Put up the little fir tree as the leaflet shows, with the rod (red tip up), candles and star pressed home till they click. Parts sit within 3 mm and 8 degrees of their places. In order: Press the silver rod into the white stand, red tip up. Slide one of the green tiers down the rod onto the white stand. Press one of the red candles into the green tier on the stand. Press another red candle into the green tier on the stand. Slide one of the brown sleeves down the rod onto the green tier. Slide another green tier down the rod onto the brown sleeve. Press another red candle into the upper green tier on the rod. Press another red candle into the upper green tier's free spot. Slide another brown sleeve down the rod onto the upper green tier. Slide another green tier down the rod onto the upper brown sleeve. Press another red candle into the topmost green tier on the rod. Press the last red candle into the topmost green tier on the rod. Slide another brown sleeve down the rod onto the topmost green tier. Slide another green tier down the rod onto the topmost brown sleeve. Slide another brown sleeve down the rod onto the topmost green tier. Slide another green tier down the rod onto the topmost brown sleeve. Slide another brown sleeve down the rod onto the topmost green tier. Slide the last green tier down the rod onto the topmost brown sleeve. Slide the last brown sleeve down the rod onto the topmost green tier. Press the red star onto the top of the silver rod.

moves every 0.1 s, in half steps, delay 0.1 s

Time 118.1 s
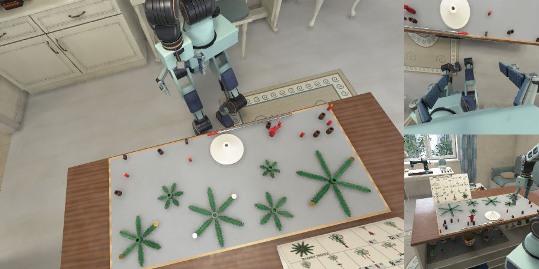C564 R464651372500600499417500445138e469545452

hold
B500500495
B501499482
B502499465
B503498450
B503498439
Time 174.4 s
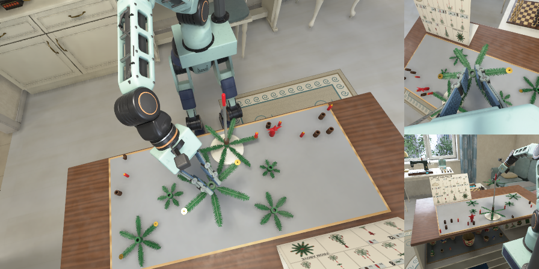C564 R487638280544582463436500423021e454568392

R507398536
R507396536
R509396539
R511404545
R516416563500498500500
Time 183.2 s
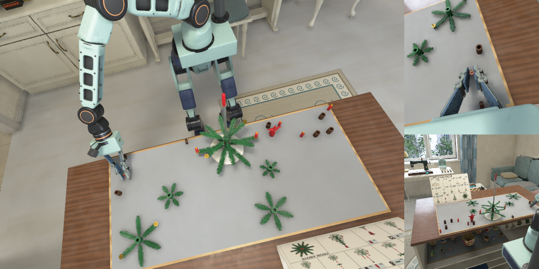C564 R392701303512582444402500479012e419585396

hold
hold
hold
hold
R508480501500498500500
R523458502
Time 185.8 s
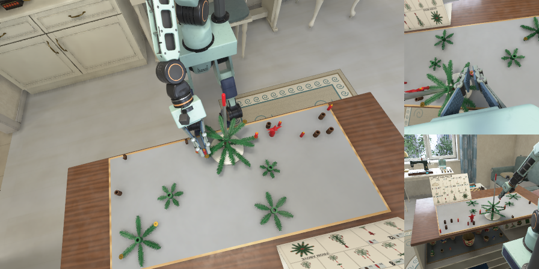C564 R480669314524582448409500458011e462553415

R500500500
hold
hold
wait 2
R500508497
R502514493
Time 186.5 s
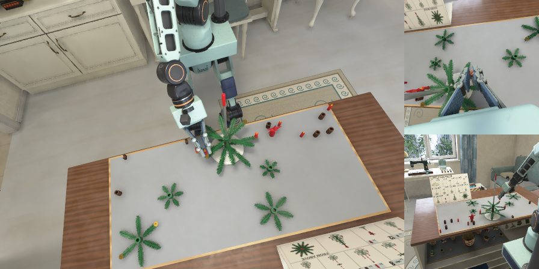C564 R480669314524582448409500457011e461553415

R502514493
R500512497502500499500
R499516498503500495500
R496522498506500492500
R495524497506500492500
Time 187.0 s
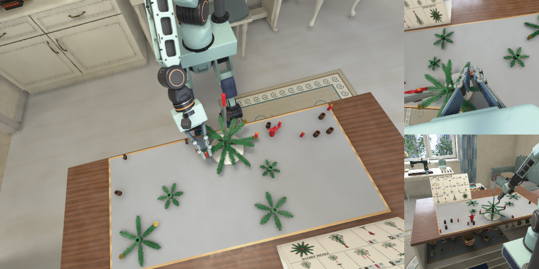C564 R480673313526582449410502457011e459555411

R499522498505500496500
R499516498
R497510500
R498500501498500501500
R500488503497500505500
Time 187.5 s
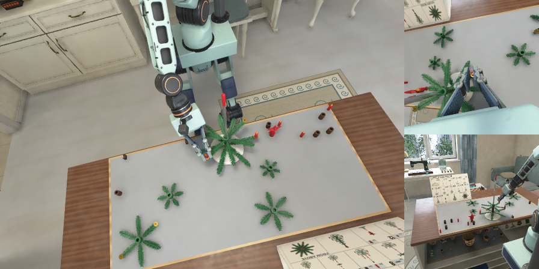C564 R480676312529583452410507457011e457557408

R501482502494500508500
R504482502494500508500
hold
R500496500498500501500
hold
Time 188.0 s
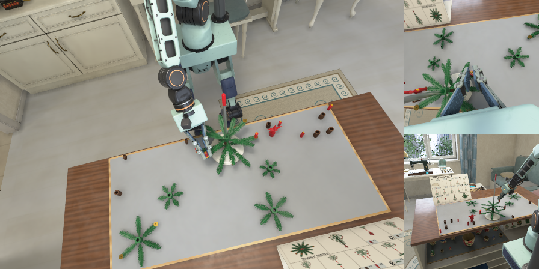C564 R480672313525582449410501457011e459554412

hold
hold
R500504500
R500508500502500499515
hold
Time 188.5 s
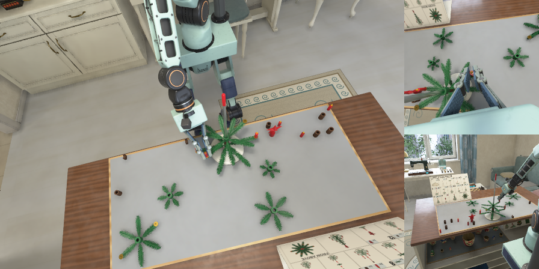C564 R480673313525582449410500457011e459554412

hold
hold
R500498503
R493486519
R486470540498498501500
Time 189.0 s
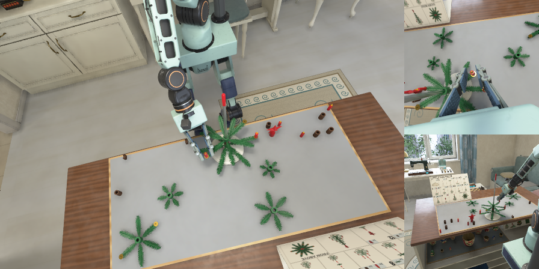C564 R480673313525582449410501457026e459555411

R485458567498494501500
R492454584500490500500
R517462590502484499500
R543476586502478499500
R571494573502470499500
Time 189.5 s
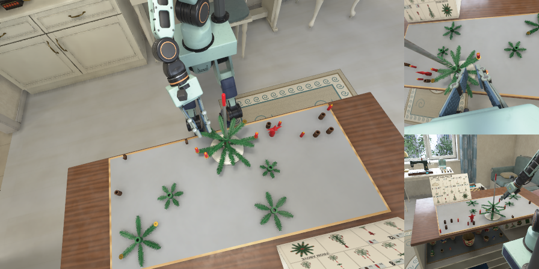C564 R480663333529582451414500449026e464547431

R589506556500466500500
R600512539502464499500
R607510528502464499500
R608508517502464499500
R607508513500464500500
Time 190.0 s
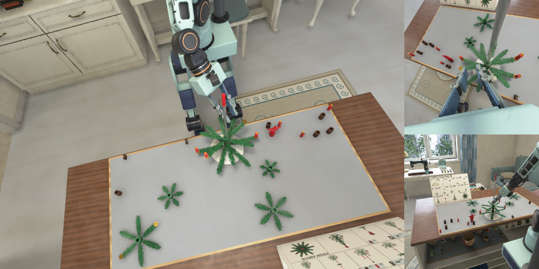C564 R505664346543582462434500425026e468546436

R609510509500464500500
R608512501500468500500
R607520497500472497500
R606528496500474497500
R600538495499480498500
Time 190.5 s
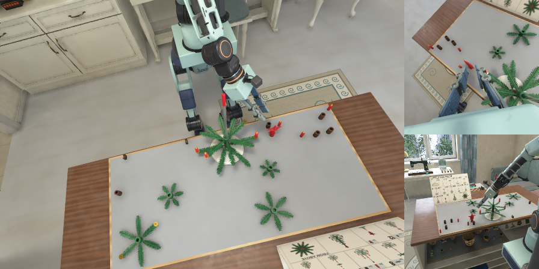C564 R534668347552582477459500409026e468550422

R596546493500486500500
R592556491500490500500
R585564489497492500500
R576572489497494500500
R568572488499496498500
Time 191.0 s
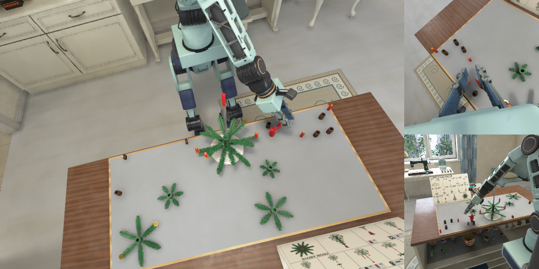C564 R559683345554582483471500404026e476560400

R551560489
R529542491500498500500
R512520495
hold
hold
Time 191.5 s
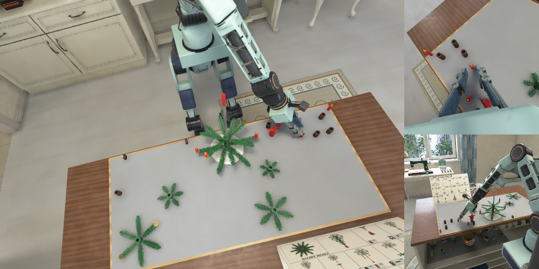C564 R569694343555582485473501404026e484571388

hold
hold
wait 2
R513514494
R528526490
R531534490
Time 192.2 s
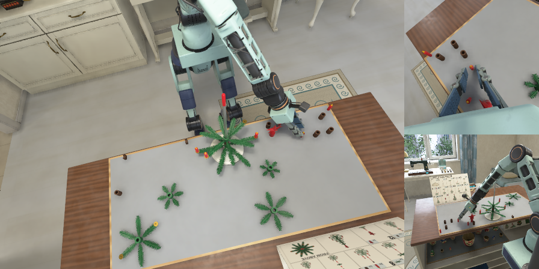C564 R571696342555582485472501404026e484572387

R522528492
R510516497
hold
hold
R500498500499500498474
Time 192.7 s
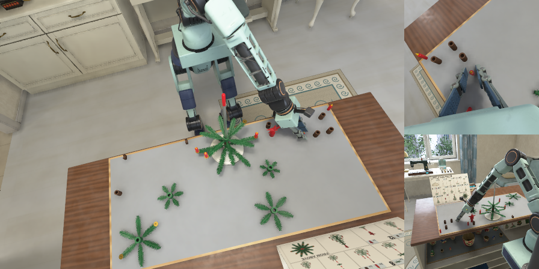C564 R575701341555582485472501404026e488577383

hold
hold
hold
hold
hold
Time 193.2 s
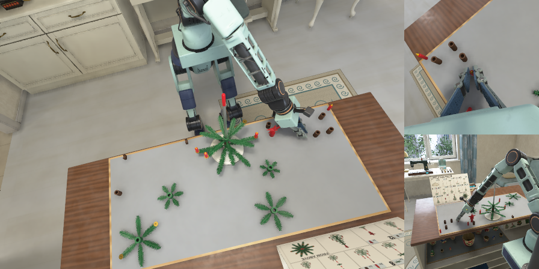C564 R575701341556582484472500404011e487578382

hold
hold
R496478501
R486454502
R465434505501502502500e491444555
R448426507e478436565
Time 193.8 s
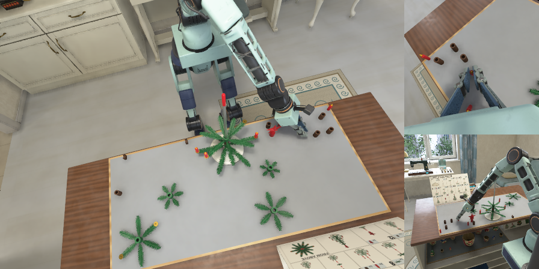C564 R574696341556582484472500404011e486574386

R434424508500502500500e464440566
R425428507500504500500
R421434508500508500500
R420436510503510500500
R414444509503512500500
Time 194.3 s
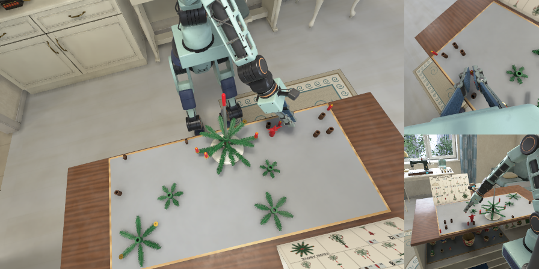C564 R556677343555582481468499405011e477558404

R410452507500512500500
R407462510500512500500
R402472511501512502500
R402486511503512500500
R405498511503512500500
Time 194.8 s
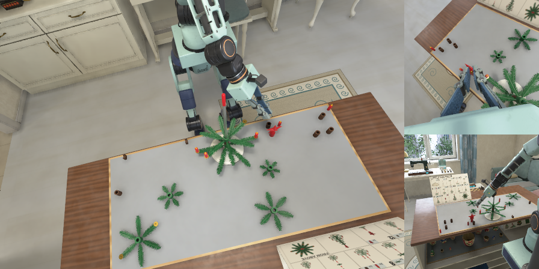C564 R532665346552582475458500409011e470549423

R431512508500508500500
R460520505500506500500
R483516501
R494506499500500503500
hold
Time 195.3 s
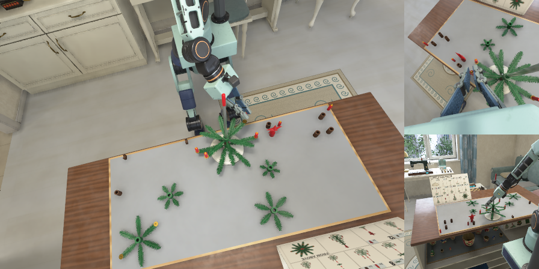C564 R516667348551581472452500412011e467548428

hold
hold
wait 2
R500510497
R502520496498500501500
R502520496
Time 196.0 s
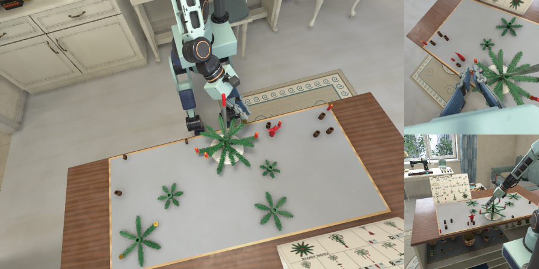C564 R516668347550582472452500412011e467548427

R502516499
R500518500497500503500
R501524502494500505500
R503526503495500507500
R503526503495500507500
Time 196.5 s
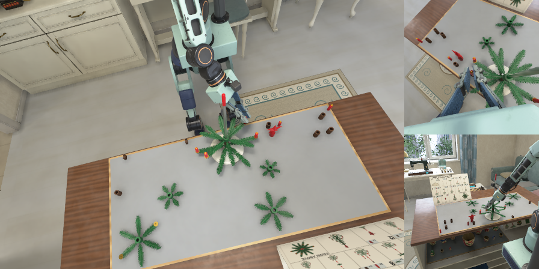C564 R517673347548582470452496412011e466550423

R501516502497500505500
hold
R500498500503500497500
R499488498506500495500
R497482497508500494500
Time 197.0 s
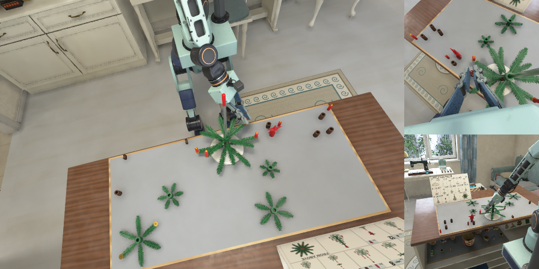C564 R517675347546583468452493412011e466550422

R497482497508502494500
R499488498
hold
hold
hold
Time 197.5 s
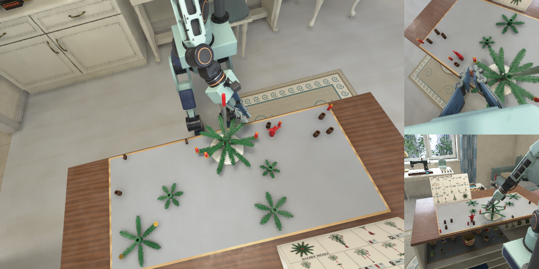C564 R516672347549582472451499413011e466550423

R500504500
R500508500498500501515
hold
R498502501
hold
R498498501500498500508
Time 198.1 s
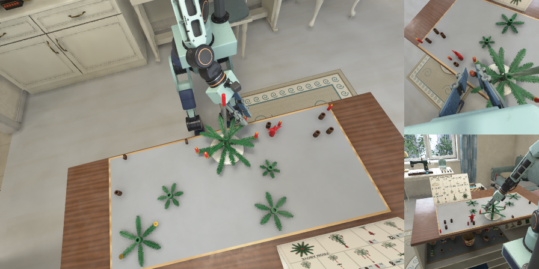C564 R516673347549582471452498413026e466550422

R489486506502496499500
R482472510500492497500
R500466503499484498500
R529470494500474500500
R566486492501470502500
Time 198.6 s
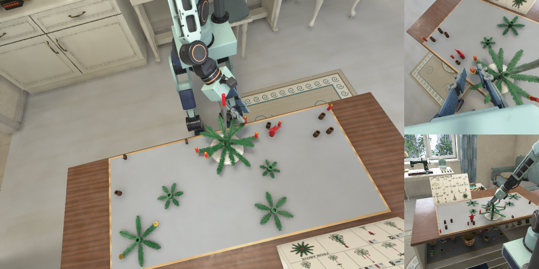C564 R515668348552582474457498410034e466549426

R590504498503472500500
R600520508502476499500
R599528516499480498500
R596532522499486498500
R593534524500488500500
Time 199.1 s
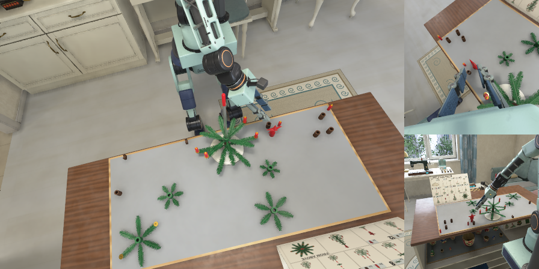C564 R540671350556582489482499402034e470554412

R594538526500488500500
R596538524499488498500
R596538524499486498500
R593536519500486500500
R595538517500486500500
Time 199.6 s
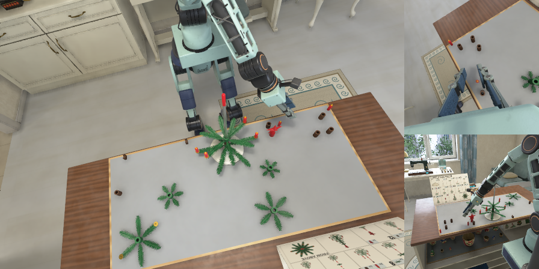C564 R563680356557582496493500400034e479560401

R594540516499486498500
R588540515499486498500
R584542513499486498500e565546472
R563536507500490500500e550538479
R539530504500494500500e532530482
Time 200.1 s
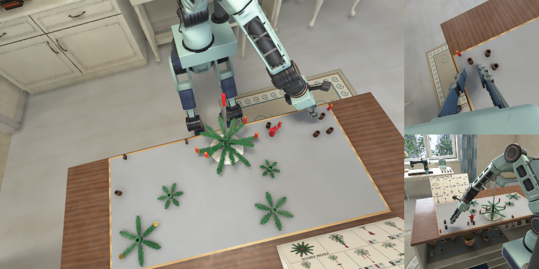C564 R588691360557582504507500400034e495572391

R516516500e512514490
Re502504496
R500498500499500498500
hold
hold
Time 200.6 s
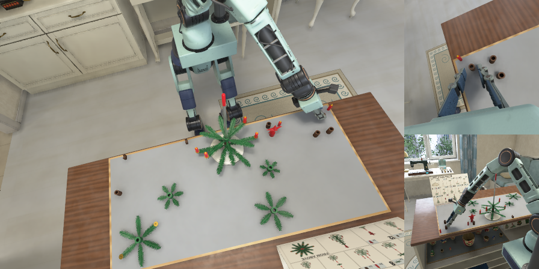C564 R593694361557582506510500400034e500576389

hold
hold
R513512500
R525526502
R528532503
R521526501
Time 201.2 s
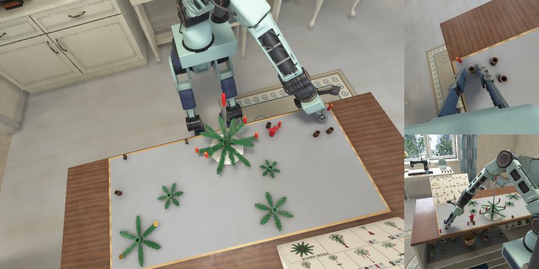C564 R597698361557582506510500400034e502578387

R511514501
hold
hold
R497500500500500500466
R500500500
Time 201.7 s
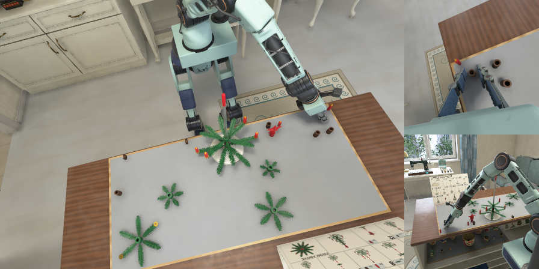C564 R599701361557582505509500400034e504581386

R500500500
hold
hold
hold
hold
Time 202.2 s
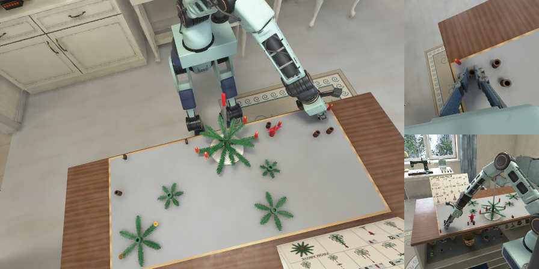C564 R599701361557582506510500400018e504581386

hold
R496476498
R486450496500502500500
R468428490
R453418484
R442414480e458444543
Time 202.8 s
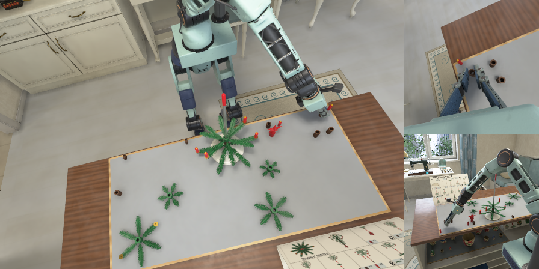C564 R595692360557582505508500400018e501574390

R437416480
R432420478
R428424476
R428426476503502500500
R428424476
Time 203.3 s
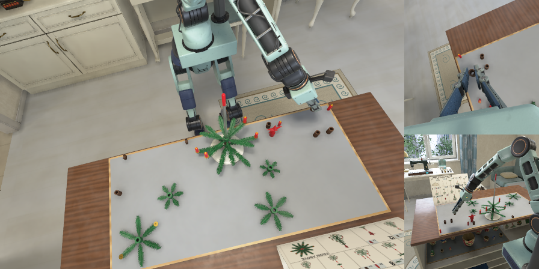C564 R578670355557582504509499400018e488561402

R428424476500502500500
R428424476500504500500
R427424478500506500500
R426426476501508502500
R426426476503510500500
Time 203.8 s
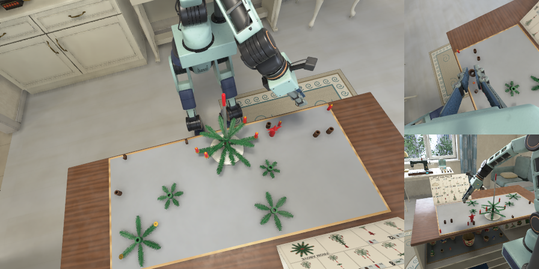C564 R558649349558582502504499400018e478553414

R428426476502512499500
R427426478500516500500
R425426479500518500500
R425428479500518500500
R423428476501522502500
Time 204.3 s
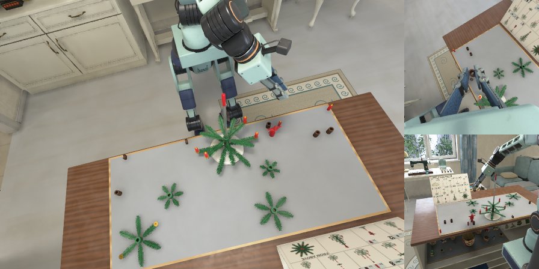C564 R538629343557582495491500400018e473548427

R424430477501522502500
R426430476500524500500
R423432476500524500500
R420434476500526500500
R417442475500526500500
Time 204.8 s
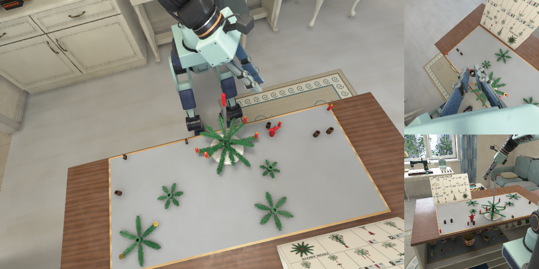C564 R517610336555582483470500405018e471546435

R418452477500524500500
R432472481500518500500
R454494486500512500500
R478502492
hold
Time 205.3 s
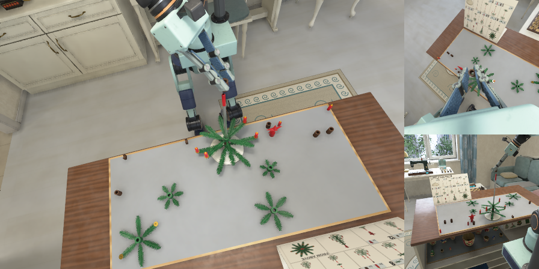C564 R498599331551582473452500412018e469546437

hold
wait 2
R500500500
hold
hold
R503512497
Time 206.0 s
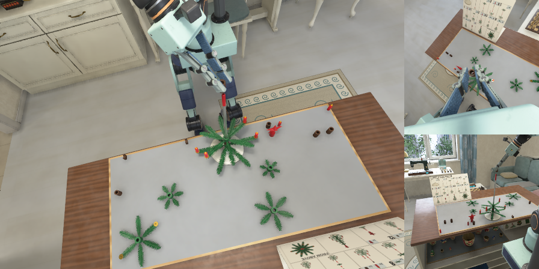C564 R498600331550582472452500412018e469546437

R505524496
R503528497
R500528500
R500542503
R500562500
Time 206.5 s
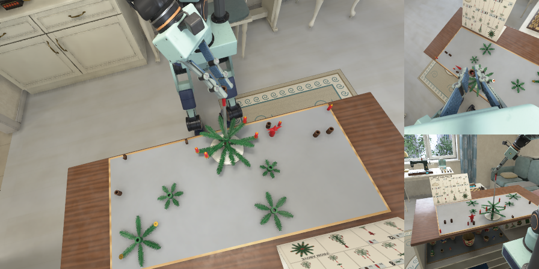C564 R498606330551582472452500412018e469546437

R500584500
R500600500
R501608502
R501610502
R498606501
